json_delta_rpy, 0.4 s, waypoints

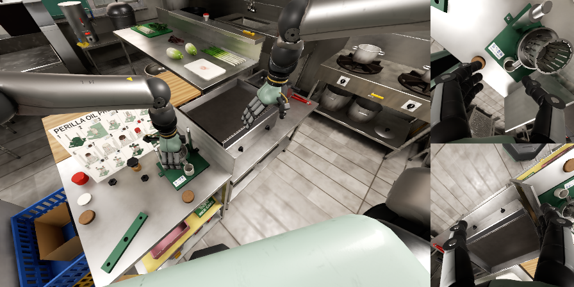R 514 -303 332, 0 0 -100, 0 100 0, 126, tips 0 -75 145, 23 74 147, 0 74 147, -23 74 147. L 520 50 189, 0 1 -100, 95 -30 -1, 71, tips 0 45 145, 23 -44 147, 0 -44 147, -23 -44 147. Base. Camera 130 -20 726, 61 -15 -78, -24 -97 0

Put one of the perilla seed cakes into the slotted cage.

{"right": {"position": {"x": -0.5, "y": 0.3, "z": 0.3}, "rotation": {"roll": 0.0, "pitch": -0.1, "yaw": 0.0}}, "left": {"position": {"x": -102.5, "y": -10.2, "z": -130.6}, "rotation": {"roll": -0.5, "pitch": 0.2, "yaw": -11.2}, "thumb": {"thumb_x": 0.0, "thumb_y": 0.4, "thumb_z": 0.0}, "index": {"index_x": 0.0, "index_y": -0.4, "index_z": 0.0}, "middle": {"middle_x": 0.0, "middle_y": -0.4, "middle_z": 0.0}, "ring": {"ring_x": 0.0, "ring_y": -0.9, "ring_z": 0.0}}, "base": {"forward": -0.1, "left": -0.1, "turn_left": 0.0}}
